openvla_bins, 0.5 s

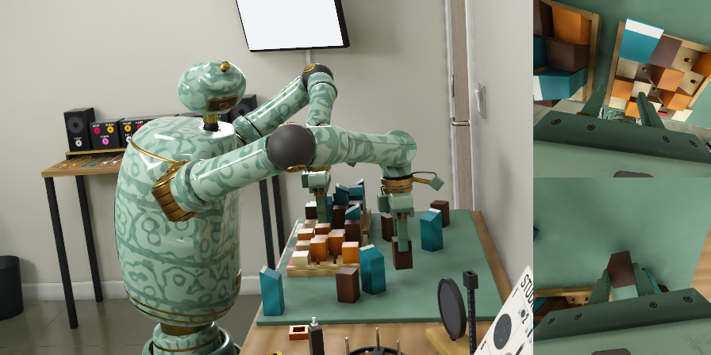R 299 144 1620, 10 97 23, -1 23 -97, 37. L 145 95 1878, 11 97 24, -16 25 -95, 54. Base. Camera 638, -10 -97 -23

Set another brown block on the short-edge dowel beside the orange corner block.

63 85 161 130 146 132 0 188 75 127 122 90 119 125 128 128 128
